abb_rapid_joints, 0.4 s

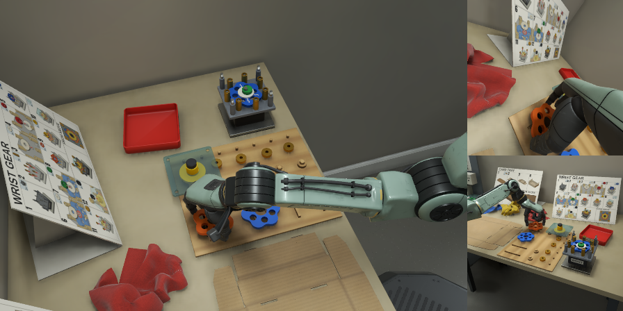R joints -34 18 84 -27 -77 47, 620 278 866, -1 0 -100, 98 -22 -1, 54, tips 19 8 149, 19 106 150, 8 54 76, -13 52 67. Torso joints 720. Base. Camera 263 716 1786, 34 -53 -77, -85 -52 -2
MoveAbsJ [-34.5,18.5,83.8,-26.8,-77.0,47.4], vmax, fine, tool0;
g_MoveTo 53.6;
Set_thumb [18.8,7.6,148.8];
Set_index [19.1,106.1,150.0];
Set_middle [8.0,54.4,76.1];
Set_ring [-13.3,51.6,67.1];
Set_torso [720.3];
Set_base [0.0,0.0,0.0];

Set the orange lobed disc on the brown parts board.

MoveAbsJ [-34.2,17.9,81.8,-26.9,-74.1,48.3], vmax, fine, tool0;
g_MoveTo 38.5;
Set_thumb [21.2,41.0,144.7];
Set_index [22.2,72.7,147.0];
Set_middle [8.0,54.0,76.3];
Set_ring [-13.3,51.6,67.0];
Set_base [0.1,0.0,0.0];
